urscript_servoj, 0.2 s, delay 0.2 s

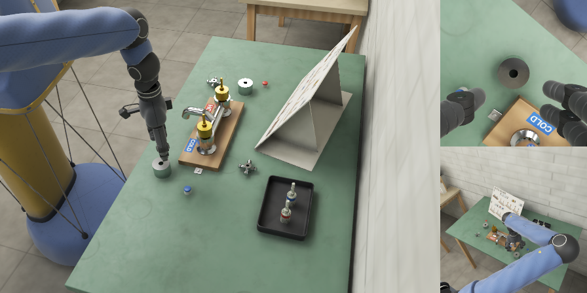R joints 124 46 -126 124 -69 13 45, 635 -268 119, 1 0 -100, -48 88 0, 63, tips 0 -43 177, 15 42 178, -15 42 178. Torso joints 649. Base. Camera 976 -978 894, -16 68 -72, 98 20 -3
servoj([2.1697, 0.7991, -2.2019, 2.1643, -1.1971, 0.2267, 0.7824])
rq_move(149)
set_thumb([0.000, -0.043, 0.177])
set_index([0.015, 0.042, 0.178])
set_middle([-0.015, 0.042, 0.178])
set_torso([0.649])
set_base([0.000, 0.000, 0.0000])

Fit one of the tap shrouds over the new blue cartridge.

servoj([2.1187, 0.8112, -2.2360, 2.1757, -1.1590, 0.1565, 0.5843])
set_index([0.015, 0.043, 0.178])
set_middle([-0.015, 0.043, 0.179])
set_torso([0.651])
set_base([0.000, 0.000, -0.0001])
